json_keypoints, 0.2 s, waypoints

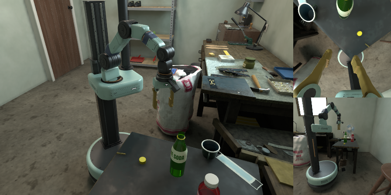R 381 108 760, -1 1 -100, -33 -95 0, 56. Camera 918 -297 1167, -75 45 -49, 51 86 0
{"arm": {"points": [382.4, 107.6, 880.0, 393.4, 144.2, 760.1, 368.6, 72.4, 759.9]}}

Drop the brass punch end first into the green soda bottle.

{"arm": {"points": [390.8, 67.7, 833.9, 406.0, 102.4, 713.9, 376.3, 32.5, 714.0]}}
